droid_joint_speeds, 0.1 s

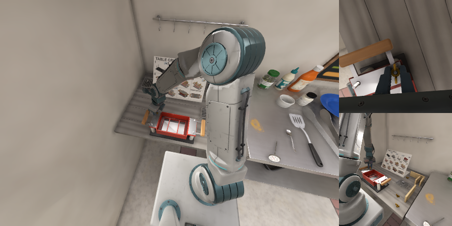R joints -22 26 24 119 -8 26 -24, 394 332 120, 6 21 -98, 96 -29 0, 16. Torso joints 537. Base. Camera -6 164 717, 56 11 -82, 19 -98 0

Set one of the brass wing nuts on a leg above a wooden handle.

[0.00, 0.01, 0.00, -0.01, 0.00, 0.00, 0.00, 1.00, 0.000, 0.000, 0.000, 0.00]
